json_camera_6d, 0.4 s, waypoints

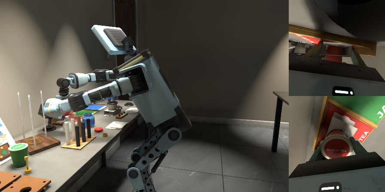R -579 110 1664, 1 98 21, 94 -9 34, 79. L -592 173 1629, 21 39 90, -96 -7 25, 84. Base. Camera 533, -1 -98 -21
{"right": {"position": [-0.579, 0.110, 1.664], "rotation": [-0.351, -0.196, 0.916, 0.936, -0.089, 0.340], "gripper": 0.079}, "left": {"position": [-0.592, 0.173, 1.629], "rotation": [-0.164, 0.916, -0.366, -0.965, -0.070, 0.255], "gripper": 0.084}, "base": [0.000, 0.000, 0.000]}

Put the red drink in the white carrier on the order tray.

{"right": {"position": [-0.580, 0.118, 1.665], "rotation": [-0.352, -0.196, 0.915, 0.936, -0.086, 0.342], "gripper": 0.075}, "left": {"position": [-0.592, 0.174, 1.628], "rotation": [-0.147, 0.917, -0.371, -0.965, -0.051, 0.257], "gripper": 0.081}, "base": [0.000, 0.000, 0.000]}
